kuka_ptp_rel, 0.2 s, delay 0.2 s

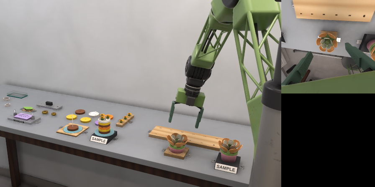R joints 0 30 108 15 40 3, 799 38 150, 4 17 -98, -25 -95 -17, 104. Torso joints 571. Base. Camera -390 433 695, 93 -16 -32, -17 -99 2

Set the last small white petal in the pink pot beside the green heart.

END
